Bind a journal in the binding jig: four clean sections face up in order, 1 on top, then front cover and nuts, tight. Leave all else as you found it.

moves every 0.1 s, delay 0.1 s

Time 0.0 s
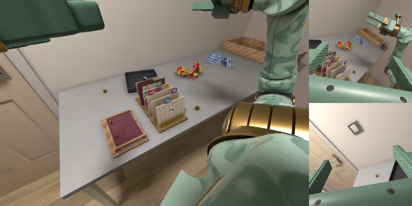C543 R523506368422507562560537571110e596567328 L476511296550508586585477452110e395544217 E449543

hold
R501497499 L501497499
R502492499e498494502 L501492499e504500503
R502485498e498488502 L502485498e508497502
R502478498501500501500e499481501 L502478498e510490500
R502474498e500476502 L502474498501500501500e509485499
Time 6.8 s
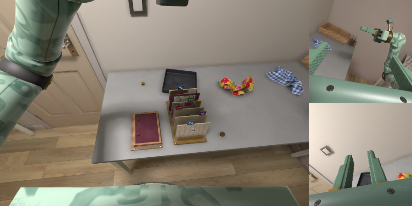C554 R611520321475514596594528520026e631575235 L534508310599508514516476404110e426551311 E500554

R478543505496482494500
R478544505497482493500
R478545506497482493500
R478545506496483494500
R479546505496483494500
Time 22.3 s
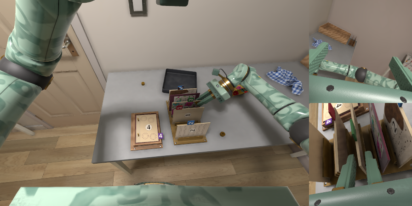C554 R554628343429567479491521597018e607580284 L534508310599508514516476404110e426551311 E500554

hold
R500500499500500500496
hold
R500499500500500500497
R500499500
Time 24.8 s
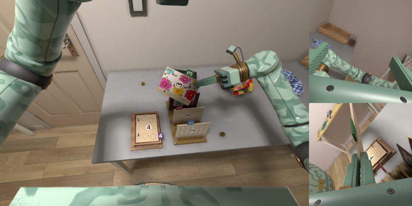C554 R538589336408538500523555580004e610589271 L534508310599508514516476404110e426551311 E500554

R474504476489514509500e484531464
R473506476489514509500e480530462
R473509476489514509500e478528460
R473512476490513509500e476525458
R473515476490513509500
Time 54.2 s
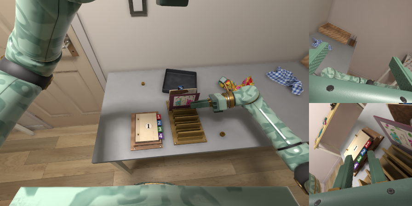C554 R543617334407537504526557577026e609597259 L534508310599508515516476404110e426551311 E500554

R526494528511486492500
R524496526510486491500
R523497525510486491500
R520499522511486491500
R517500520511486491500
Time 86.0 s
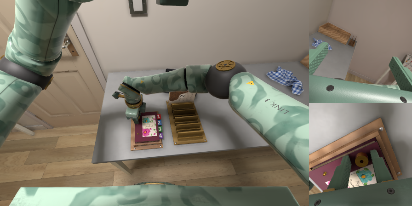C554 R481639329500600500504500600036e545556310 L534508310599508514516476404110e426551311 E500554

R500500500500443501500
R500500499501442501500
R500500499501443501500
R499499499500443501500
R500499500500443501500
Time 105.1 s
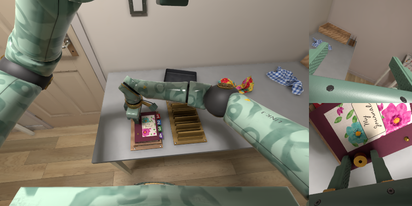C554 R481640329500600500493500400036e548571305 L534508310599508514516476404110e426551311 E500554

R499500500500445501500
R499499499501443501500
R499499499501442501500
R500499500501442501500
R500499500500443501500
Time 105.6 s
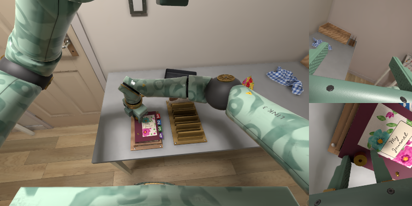C554 R481640329500600500579500439036e547565307 L534508310599508514516476404110e426551311 E500554

R500499499500442501500
R500499499501443501500
R500500499501443501500
R500500500500443501500
R500500500500443501500
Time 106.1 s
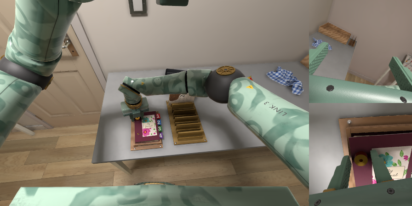C554 R481640329500600500593500538036e546560309 L534508310599508514516476404110e426551311 E500554

R499499500501443501500
R499499499501443501500
R500499499501442501500
R500499499500442501500
R500499500500443501500
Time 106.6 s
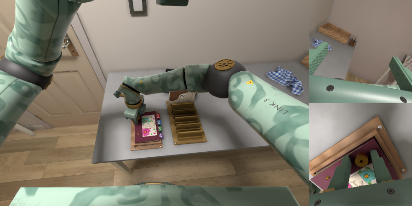C554 R481640329500600500514500599036e544555310 L534508310599508514516476404110e426551311 E500554

R500499500500443501500
R500500500501443501500
R500500500501443501500
R500499499500443501500
R500499499500443501500
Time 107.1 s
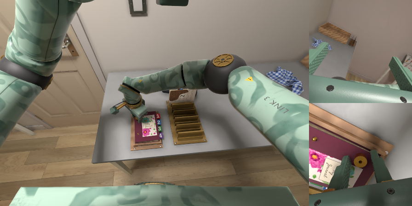C554 R481640329500600500422500562036e543552310 L534508310599508514516476404110e426551311 E500554

R500499499501443501500
R500500500501442501500
R500500500501442501500
R500499500500447501500
R500499499500466500500
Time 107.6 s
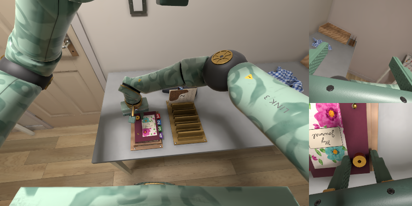C554 R481640329499600500407500464036e542549310 L534508310599508514516476404110e426551311 E500554

hold
R500500499500498500500
R500500500500500500464
hold
hold
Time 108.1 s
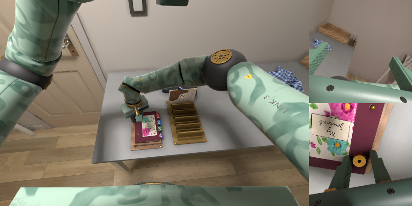C554 R481640329500600500416500446021e541549310 L534508310599508514516476404110e426551311 E500554

hold
R499499498500504500500
R499499498500523500500
R499499498500544500500e504506500
R499500498499556499500
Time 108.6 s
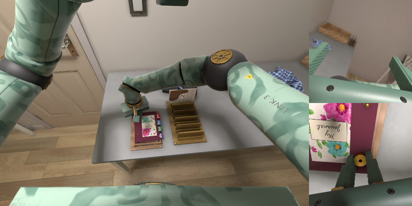C554 R481640329500600500406500465019e541549310 L534508310599508514516476404110e426551311 E500554

R499500498499558500500
R499500498499558500500
R499500498499559500500
R499500498499558499500
R499500498498558499500
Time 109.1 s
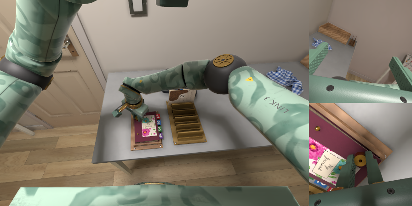C554 R481640329500600501422499563019e543552310 L534509310599508514516476404110e426551311 E500554

R499500498498559499500
R499500499499558500500
R499500499499559500500
R499500499498558499500
R499500499498559499500e503512498
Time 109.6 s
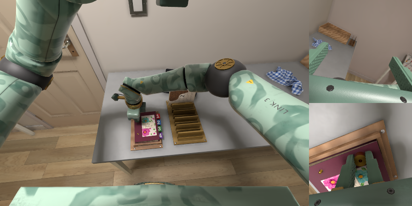C554 R481640329500600501514499599019e544555310 L534509310599508514516476404110e426551311 E500554

R499500499498559499500
R499501499499559500500
R499501499499558500500
R499501499499559499500
R499500499498559500500
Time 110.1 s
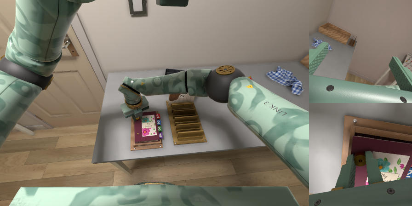C554 R481640329500600501593499537019e546559309 L534508310599508514516476404110e426551311 E500554

R500501499498558500500
R500501499498558500500
R500501499499558500500
R500500499499558500500
R500500500499558500500
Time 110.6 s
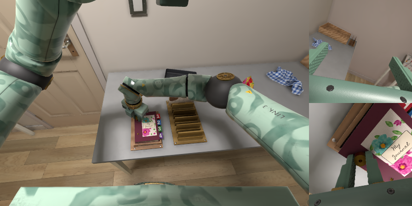C554 R481640329501600501579500438019e547564308 L534508310599508514516476404110e426551311 E500554

R500500500498557500500
R500500499498558500500e503516494
R501500499499554500500
R501500499499534500500
hold
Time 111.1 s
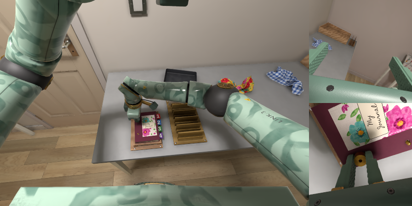C554 R481640329500600501492501400019e548570305 L534508310599508514516476404110e426551311 E500554

R500500500499502500500
hold
hold
R500500500499521500500
R500500500499539500500
R500501499499532500500
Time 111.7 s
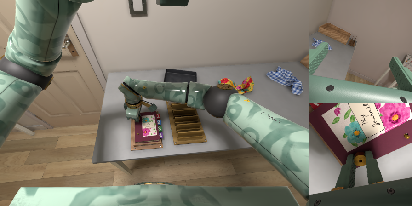C554 R481640329501600501477501403019e548572305 L534508310599508514516476404110e426551311 E500554

hold
hold
R501500499
R501500499499500501517
R500499499
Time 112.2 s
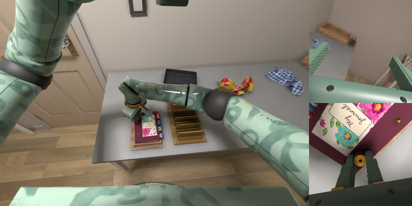C554 R481640329500600501451501413019e548573304 L534508310599508514516476404110e426551311 E500554

R500498499499496500500
R500497499499477500500
R500498499500456501500
R500499500501444501500
R500499500501442501500
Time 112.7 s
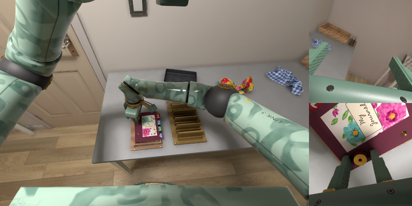C554 R481639329500600500491500400036e548571305 L534508310599508514516476404110e426551311 E500554

R499499500500443501500
R499499500500443501500
R500500499501442501500
R500499499501442501500
R500499499500443501500
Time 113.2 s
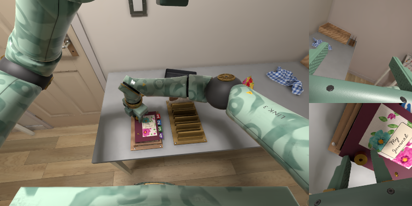C554 R481640329500600500582500442036e548565307 L534508310599508514516476404110e426551311 E500554

R499499499500443501500
R499499500501443501500
R500500500501443501500
R500500500500443501500
R500499499500444501500
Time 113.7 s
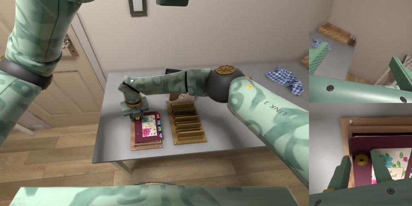C554 R481640329500600500591500541036e546559309 L534508310599508514516476404110e426551311 E500554

R500499499501443501500
R500500499501442501500
R500500500500443501500
R500499500500443501500
R500499500501442501500
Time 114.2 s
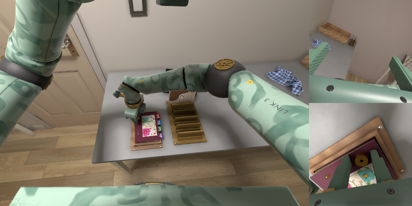C554 R481640329500600500512500599036e544555310 L534508310599508514516476404110e426551311 E500554

R500499499501442501500
R500499499500442501500
R500499499500443501500
R500500500500443501500
R500500500501447501500
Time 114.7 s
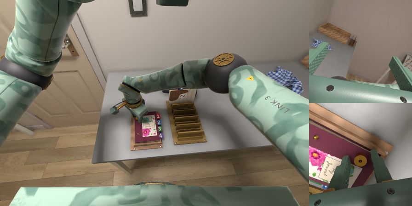C554 R481639329500600500420500560036e543551310 L534508310599508514516476404110e426551311 E500554

R500500500501466501500
R500499499500487500500
hold
R500499500500500500464
R500500500
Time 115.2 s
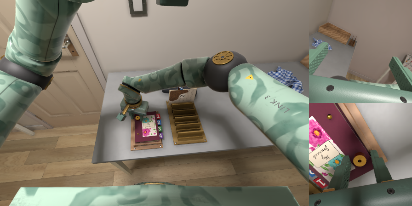C554 R481639329500600500403500523036e542550310 L534508310599508514516476404110e426551311 E500554

hold
hold
R499500500500504500500
R499500500500523499500
R499500500500544499500
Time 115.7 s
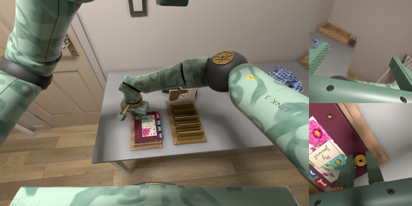C554 R481639329500600500404500528020e542550310 L534508310599508514516476404110e426551311 E500554

R499500500499555499500e505508499
R500501500499558500500
R500501499499558499500
R500501499499559499500
R500501499499559499500
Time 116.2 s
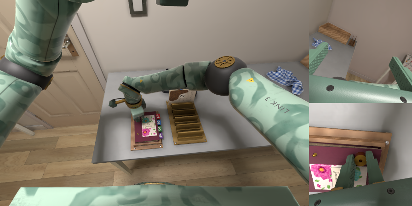C554 R481639329500600500471500596020e544553310 L534508310599508514516476404110e426551311 E500554

R501501499499558499500
R501501499498558499500
R501501498498559499500
R501500498499560499500
R500501498499560499500
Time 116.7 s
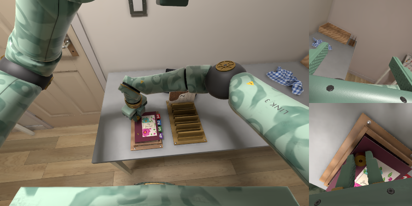C554 R481639329500600501566499575019e545556309 L534508310599508514516476404110e426551311 E500554

R500501498498560499500e503513497
R499500498498561500500
R499500498499560500500
R499500498499559499500
R499500498499560499500
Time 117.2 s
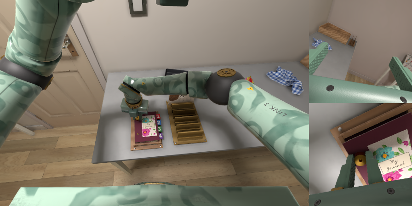C554 R481639329500600500598500481020e547561308 L534508310599508514516476404110e426551311 E500554

R499500499499561500500
R500500500500559500500
R500501500499558499500
R500501500499559499500
R500501499499557499500
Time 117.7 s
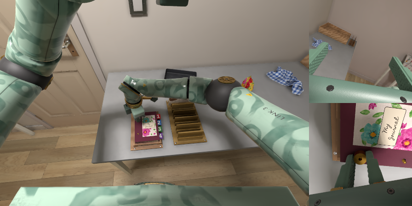C554 R481639329500600500533500406021e548566307 L534508310599508514516476404110e426551311 E500554

R501500499499537499500
R502500499499515499500
hold
hold
R501500499499516499500
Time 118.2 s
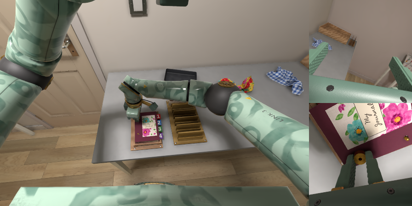C554 R481639329500600501491501400019e549569306 L534508310599508514516476404110e426551311 E500554

R501500499499531499500e499510495
R501500499499539499500
R501501498499537499500
R500501498499524500500
R499500499499510500500
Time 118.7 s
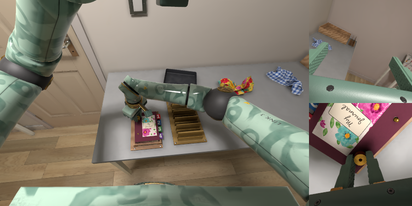C554 R481640329500600501444501417021e548573304 L534508310599508514516476404110e426551311 E500554

hold
hold
R500500499499500501516
hold
hold
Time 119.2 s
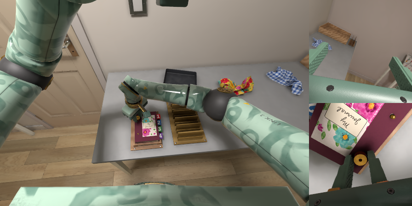C554 R481640329500600500441500419036e548574304 L534508310599508514516476404110e426551311 E500554

R500500499500500500500
R500500499500496500500
R499500499501478500500
R499499500501459501500
R500499500500449501500
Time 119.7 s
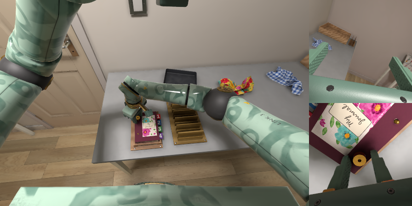C554 R481640329500600500458500409036e548573304 L534508310599508514516476404110e426551311 E500554

R500499500500446501500
R500499500501445501500
R500499499501446501500
R500498499501446501500
R500499499500450501500
